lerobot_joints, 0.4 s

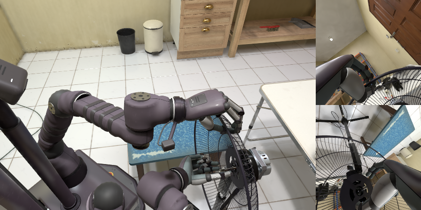R joints -46 -74 -21 124 109 -71 69, 304 -502 800, 74 -67 -1, 47 53 -71, 76, tips 15 -4 140, 24 88 141, 7 88 140, -9 32 70, -22 32 62. L joints -71 44 21 61 -90 42 75, 312 -499 998, 49 -57 -66, -44 49 -75, 0, tips 16 -27 138, 22 -38 139, 6 -37 137, -9 -37 58, -23 -35 52. Torso joints 43. Camera -80 -558 1406, 57 45 -69, 61 -79 -2
{"right_j1.pos": -45.6, "right_j2.pos": -73.9, "right_j3.pos": -21.1, "right_j4.pos": 123.8, "right_j5.pos": 108.8, "right_j6.pos": -70.7, "right_j7.pos": 68.8, "right_grip.pos": 67, "right_thumb_x.pos": 15.4, "right_thumb_y.pos": -3.7, "right_thumb_z.pos": 140.0, "right_index_x.pos": 24.1, "right_index_y.pos": 87.7, "right_index_z.pos": 140.7, "right_middle_x.pos": 6.8, "right_middle_y.pos": 87.7, "right_middle_z.pos": 140.4, "right_ring_x.pos": -9.0, "right_ring_y.pos": 32.4, "right_ring_z.pos": 70.0, "right_little_x.pos": -22.2, "right_little_y.pos": 31.9, "right_little_z.pos": 62.1, "left_j1.pos": -70.6, "left_j2.pos": 43.8, "left_j3.pos": 20.8, "left_j4.pos": 61.3, "left_j5.pos": -90.1, "left_j6.pos": 41.9, "left_j7.pos": 74.8, "left_grip.pos": 0, "left_thumb_x.pos": 16.2, "left_thumb_y.pos": -27.1, "left_thumb_z.pos": 138.4, "left_index_x.pos": 22.5, "left_index_y.pos": -37.5, "left_index_z.pos": 138.8, "left_middle_x.pos": 5.8, "left_middle_y.pos": -36.6, "left_middle_z.pos": 137.5, "left_ring_x.pos": -9.0, "left_ring_y.pos": -36.8, "left_ring_z.pos": 57.6, "left_little_x.pos": -22.8, "left_little_y.pos": -35.2, "left_little_z.pos": 51.7, "t1.pos": 43.1}

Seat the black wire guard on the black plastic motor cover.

{"right_j1.pos": -45.6, "right_j2.pos": -73.9, "right_j3.pos": -21.1, "right_j4.pos": 123.9, "right_j5.pos": 108.8, "right_j6.pos": -70.7, "right_j7.pos": 68.8, "right_grip.pos": 67, "right_thumb_x.pos": 15.4, "right_thumb_y.pos": -3.6, "right_thumb_z.pos": 140.0, "right_index_x.pos": 24.1, "right_index_y.pos": 87.8, "right_index_z.pos": 140.7, "right_middle_x.pos": 6.8, "right_middle_y.pos": 87.3, "right_middle_z.pos": 140.4, "right_ring_x.pos": -8.9, "right_ring_y.pos": 32.3, "right_ring_z.pos": 69.8, "right_little_x.pos": -22.3, "right_little_y.pos": 32.2, "right_little_z.pos": 61.6, "left_j1.pos": -71.1, "left_j2.pos": 44.7, "left_j3.pos": 20.9, "left_j4.pos": 59.5, "left_j5.pos": -89.4, "left_j6.pos": 43.0, "left_j7.pos": 73.8, "left_grip.pos": 0, "left_thumb_x.pos": 18.4, "left_thumb_y.pos": -56.8, "left_thumb_z.pos": 127.3, "left_index_x.pos": 14.8, "left_index_y.pos": -20.9, "left_index_z.pos": 127.8, "left_middle_x.pos": 4.0, "left_middle_y.pos": -23.7, "left_middle_z.pos": 128.4, "left_ring_x.pos": -9.0, "left_ring_y.pos": -36.0, "left_ring_z.pos": 57.9, "left_little_x.pos": -22.7, "left_little_y.pos": -34.4, "left_little_z.pos": 52.3, "t1.pos": 43.3}
